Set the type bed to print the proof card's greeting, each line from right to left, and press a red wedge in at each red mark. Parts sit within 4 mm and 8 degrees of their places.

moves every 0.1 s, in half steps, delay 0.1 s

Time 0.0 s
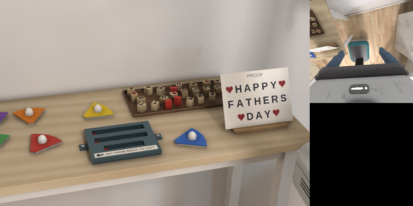C530 R642619572499600499599501513110e635525487

hold
B501500505
B504500518
B509500537
R497500500 B513501558
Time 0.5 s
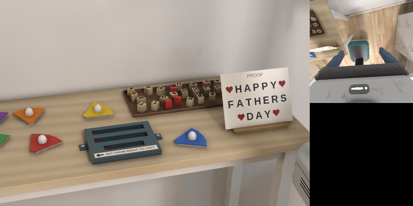C530 R636619575499600500599501517110e633525488

R496500501 B515501574
B516502585
B517503589
R497502500 B516504584
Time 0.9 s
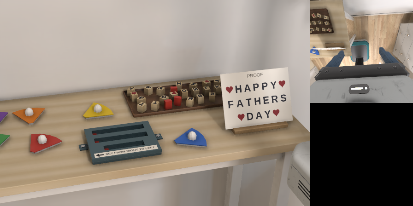C530 R612619580500600499594501535110e626525494

B513504573
B509506556
R500498500 B505508533
R501500502
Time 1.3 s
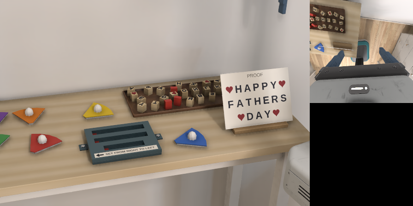C530 R597619581500600499589500545110e620525498

R506498499
R504498498
R500500500
hold
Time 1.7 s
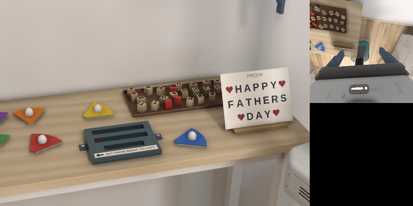C530 R598619580500600499589501545110e620525497

hold
hold
hold
R484506499500500500460 B500500500
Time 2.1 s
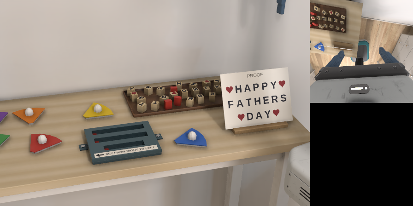C530 R598619580500600499589501545110e620525497

R465516498500502500460
R435532496500502500460
R405546495500502500460
R387562495500504500460
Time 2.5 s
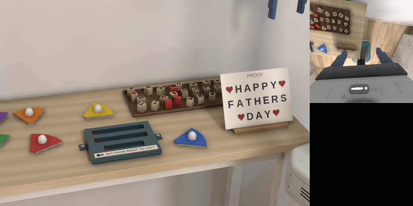C530 R584626579500600499590500544082e616526501

R381568492501504502460
R379574493501504502460
R377576494501504502460
R377576494501504502500
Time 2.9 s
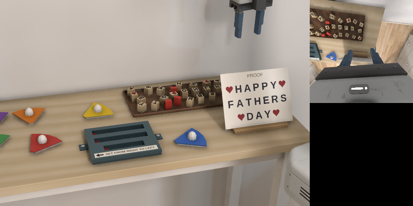C530 R555644578500600500591500541042e602533512

R377574494501504502500
R379574493501504502500
R379572493501504502500
R385564494501504502500
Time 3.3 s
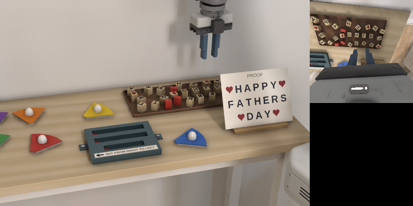C530 R529660576500600500592500538024e583544521

R395552493
R423536495501502502500
R452522498
R478508500
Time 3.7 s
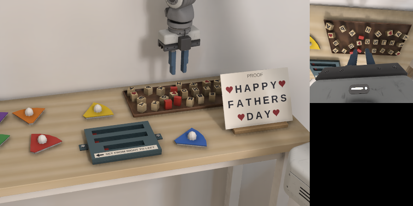C530 R515667575500600500593500537024e572554524

hold
hold
hold
R500500500
R500502500
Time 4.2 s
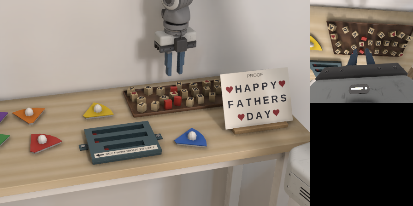C530 R514667575500600500593500537024e571555524

R500508500
R500516500
R503532501
R503546501500502500500
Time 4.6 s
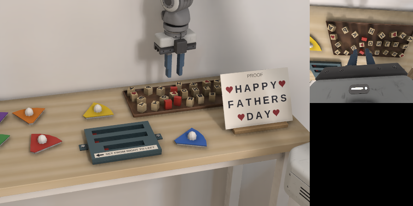C530 R514671575500600500593500537024e570556525

R503556501
R502558499
R502550499
R500538500
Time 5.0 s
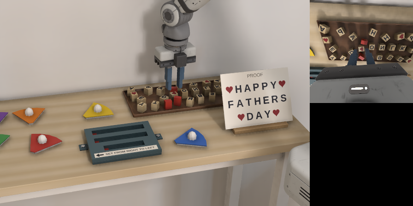C530 R515682575500600500593500536024e567562528

R500520500
hold
hold
hold
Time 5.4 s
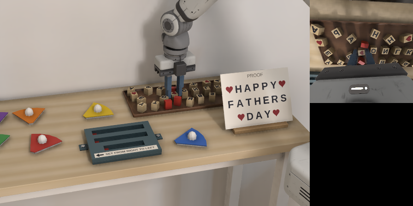C530 R515685575500600500593500536024e566564529

hold
R500500500500500500476
hold
hold
hold
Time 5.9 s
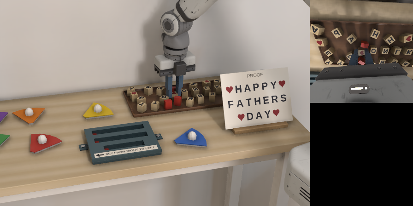C530 R514685575500600500593500536019e566564529

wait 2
R502484499
R502468499
R498450496500498500500
R495444491500492500500
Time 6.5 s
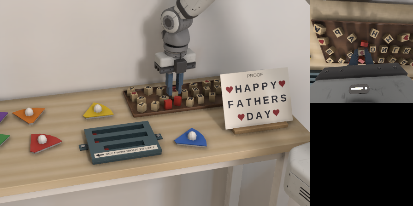C530 R515679575500600500593500537019e568560527

R484456472503474501500
R472478449504452500500
R454492425508426498500
R444498405510408497500
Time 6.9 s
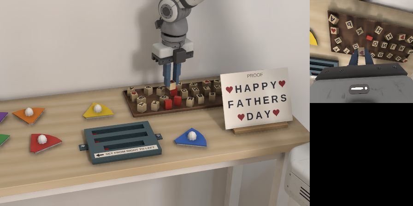C530 R510673568499600503580499560019e567555519

R439498394509400495500
R439500394509400495500
R442500401508406494500
R447500410508414494500
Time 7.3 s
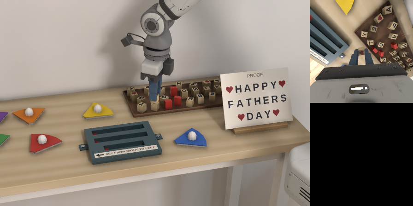C530 R495673543498599510510490599019e560554506

R460502435506438495500
R477504460503462496500
R491502482499482498500
R497500495500494500500
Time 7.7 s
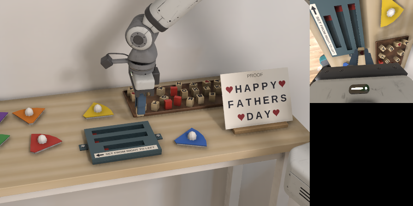C530 R489674533497599512477488597019e557554501

hold
hold
hold
hold
R503522501499500503500
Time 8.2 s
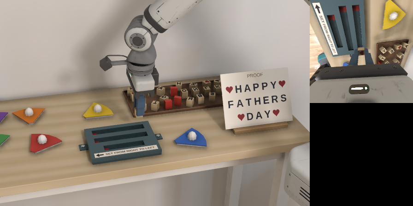C530 R489674533497599512476488596019e557554501

R504542503
R503542501499500503500
R500526500
R500512500
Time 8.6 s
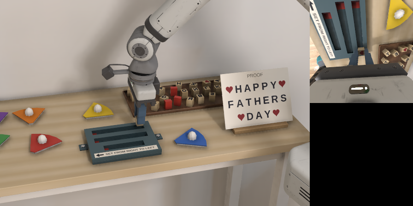C530 R490681533495599511476488596019e555558502

R500506500
R500502496
R502502495497500499500
R504504498490500498500
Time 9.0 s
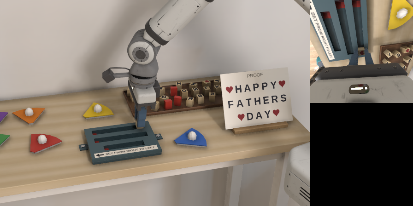C530 R490682533495599511476488596019e554558502

R505508502484500495500
R505512502484500495500
R504510503489500497500
R501506502495500498500
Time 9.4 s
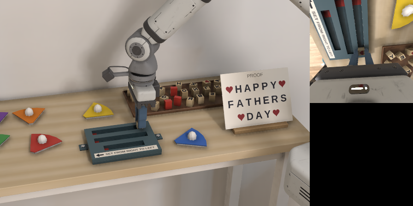C530 R490684533498600500476500597019e553561506

hold
hold
R501500502500500500510
R501500502500500500509
hold
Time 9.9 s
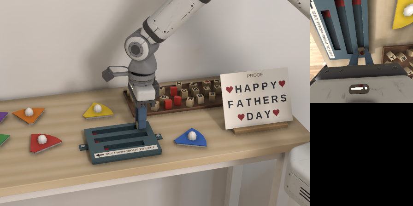C530 R490684533498600499476501597020e553561506

hold
R500500500
hold
hold
R500486500
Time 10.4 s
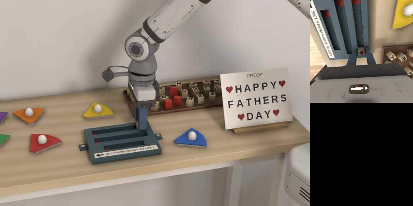C530 R490684533499600499476501597028e553561506

R503470501
R505452506500508500500
R512446514500518500500
R526460536500540500500
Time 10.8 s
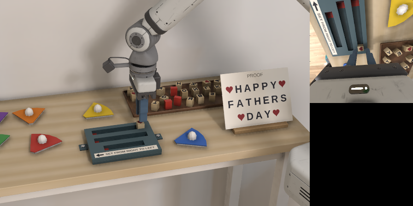C530 R492674536498600499486500599028e557556506

R541482558500564500500
R550494575500584500500
R557498583499596498500
R563500587499600498500
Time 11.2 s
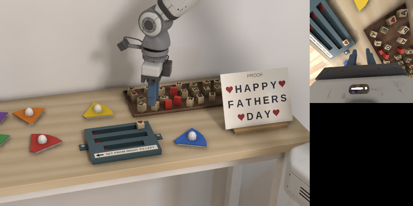C530 R502673550499600500540500591028e564554513

R563500587499600498500
R561500588500600500500
R561500588500600500500
R560500586500600500500
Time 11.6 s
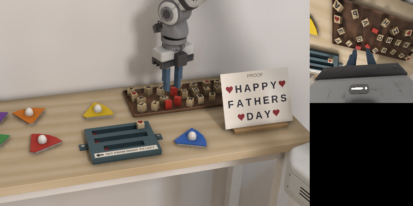C530 R517673571499600500595501530028e570554522

R560500586500600500500
R557502581500594500500
R551506573500584500500
R537512553500562500500
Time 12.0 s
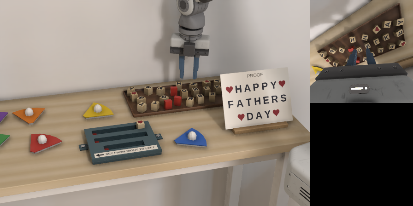C530 R528674586500600500595500470028e576557531

R524516533500538500500
R510510515502518499500
hold
R499500498
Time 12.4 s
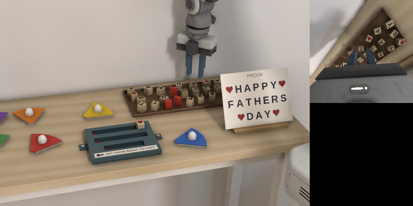C530 R531676591500600500588500453028e577559534

hold
R500502500
R500506500
R499514498
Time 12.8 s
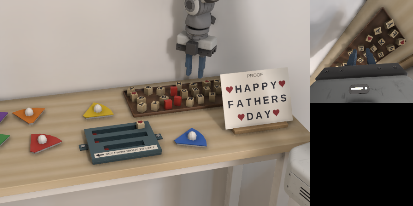C530 R531677591500600500588500453028e577559535

R499526498
R499534498
R498534501500498500500
R498528501
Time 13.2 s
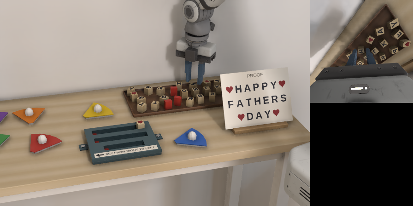C530 R531683591500600500589500454028e575563537

R500516500
hold
hold
R500500500500500500472
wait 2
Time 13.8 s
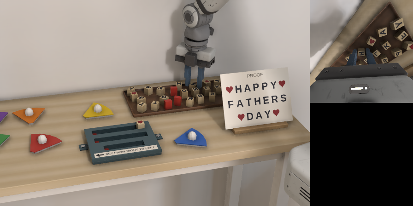C530 R531686591500600500589500454027e575564537

hold
hold
hold
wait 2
R502484499
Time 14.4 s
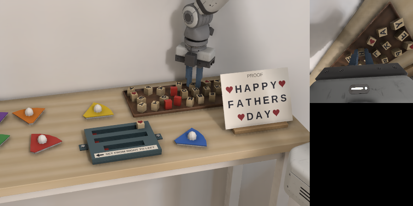C530 R531686591500600500589500454019e575564537

R501466497
R498448496500498500500
R493442490500490500500
R479458473500470500500
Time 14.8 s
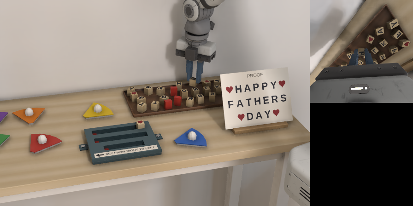C530 R530677590500600500590500456019e577559534

R464480451500448500500
R445494429500424500500
R434498412499406498500
R429498406502398499500
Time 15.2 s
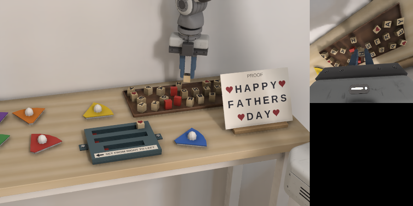C530 R521673578500600500600500500019e572556526

R427498407506396499500
R427500407508396498500
R427500407508396498500
R427500407507396496500
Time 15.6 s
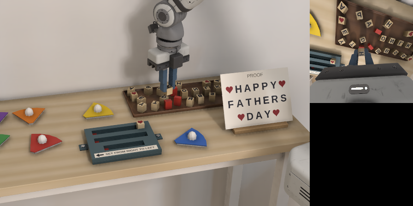C530 R505673558500600505571497571019e564554514

R430500408509398495500
R432500411511402494500
R439502421508412494500
R454510442506436495500
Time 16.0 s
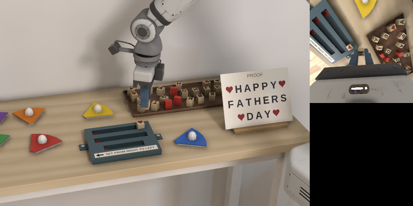C530 R490673538498599511503489599019e557556503

R473516465503460496500
R486512482499480498500
hold
hold
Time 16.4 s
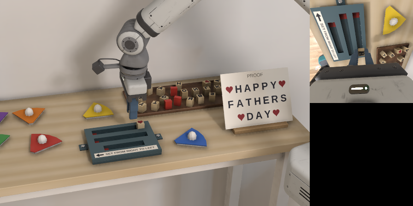C530 R484676532497599511476488596019e554558500

hold
hold
R503514501
R503528501
R503530501
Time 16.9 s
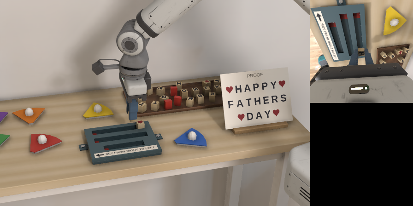C530 R485678532497599511476488596019e553559501

R500522500
R500512500
R499506498
R500502496
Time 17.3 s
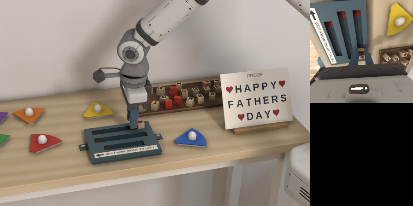C530 R485682532497599511476488596019e552561501

R503502494497500499500
R504504498492500497500
R505510502485500497500
R506514503485500497500
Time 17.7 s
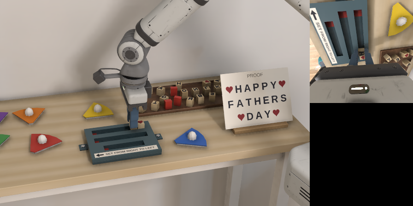C530 R485682531498600508476492597019e551562503

R504516503487500496500
hold
hold
hold
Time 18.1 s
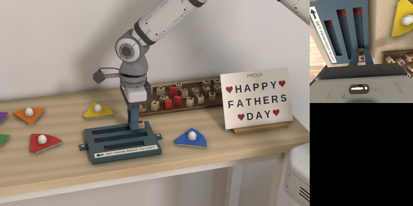C530 R485685532500600500476500597019e551564505

R503500501500500500510
R503500501500500500509
hold
hold
hold
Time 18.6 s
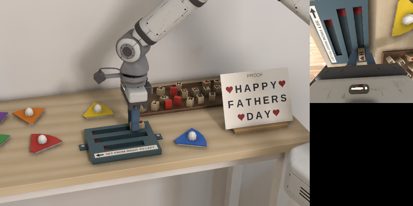C530 R486685532500600500476500597028e551564505

hold
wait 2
R500484500
R501466502500502500500
R499450507500510500500
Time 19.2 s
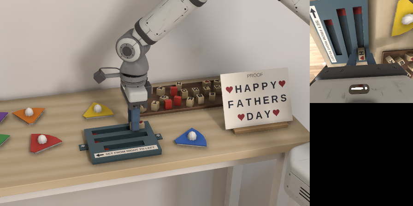C530 R486682532500600500476500597028e552562505

R498446519499522503500
R496462540500548504500
R494482562499574507500
R493496578501592511500
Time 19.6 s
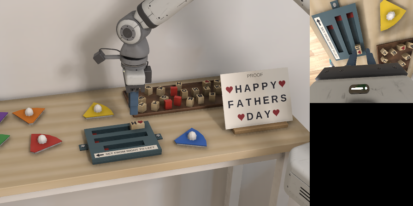C530 R485673538497600500503500600028e555560508

R491500588504600512500
R493498591506604511500
R493500591507606510500
R495500590508606507500
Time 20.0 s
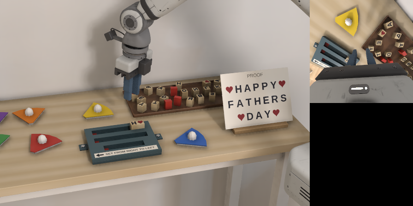C530 R483673560493599509578500563028e556564515

R495498590509606504500
R498500587508600503500
R499504577505592502500
R500512556503568501500
